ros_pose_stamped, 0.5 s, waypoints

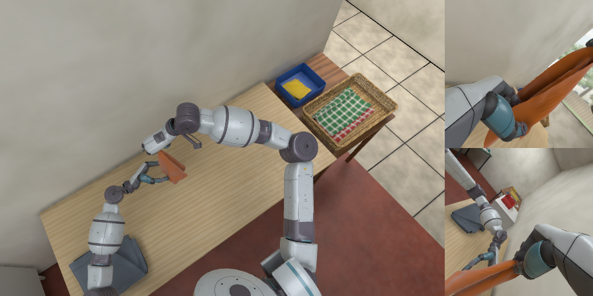R 773 -45 503, 39 11 -92, 7 99 14, 0, tips 20 49 154, 31 62 155, 6 59 153. L 769 -27 256, -58 -80 -18, -81 59 -1, 30, tips 22 -33 153, 30 -84 155, 6 -83 155. Base. Camera 203 -25 1500, 38 -22 -90, -57 -82 -4
right_pose: {position: {x: 0.7725, y: -0.0450, z: 0.5030}, orientation: {x: 0.048, y: 0.978, z: 0.063, w: 0.194}}
right_gripper: {position: 0.0000}
right_thumb: {thumb_x: 0.0197, thumb_y: 0.0489, thumb_z: 0.1538}
right_index: {index_x: 0.0308, index_y: 0.0622, index_z: 0.1548}
right_middle: {middle_x: 0.0063, middle_y: 0.0589, middle_z: 0.1529}
left_pose: {position: {x: 0.7690, y: -0.0268, z: 0.2564}, orientation: {x: 0.347, y: -0.686, z: 0.293, w: 0.569}}
left_gripper: {position: 0.0304}
left_thumb: {thumb_x: 0.0215, thumb_y: -0.0327, thumb_z: 0.1533}
left_index: {index_x: 0.0300, index_y: -0.0839, index_z: 0.1548}
left_middle: {middle_x: 0.0061, middle_y: -0.0831, middle_z: 0.1548}
base: {forward: 0.0000, left: 0.0000, turn_left: 0.000}

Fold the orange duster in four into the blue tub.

right_pose: {position: {x: 0.7724, y: -0.0449, z: 0.5032}, orientation: {x: 0.047, y: 0.978, z: 0.063, w: 0.194}}
right_gripper: {position: 0.0005}
right_thumb: {thumb_x: 0.0258, thumb_y: 0.0878, thumb_z: 0.1353}
right_index: {index_x: 0.0278, index_y: 0.0360, index_z: 0.1416}
right_middle: {middle_x: 0.0075, middle_y: 0.0489, middle_z: 0.1473}
left_pose: {position: {x: 0.7663, y: -0.0257, z: 0.2562}, orientation: {x: 0.347, y: -0.685, z: 0.293, w: 0.569}}
left_gripper: {position: 0.0114}
left_thumb: {thumb_x: 0.0217, thumb_y: -0.0413, thumb_z: 0.1534}
left_index: {index_x: 0.0300, index_y: -0.0721, index_z: 0.1549}
left_middle: {middle_x: 0.0061, middle_y: -0.0714, middle_z: 0.1549}
base: {forward: 0.0000, left: 0.0001, turn_left: 0.000}
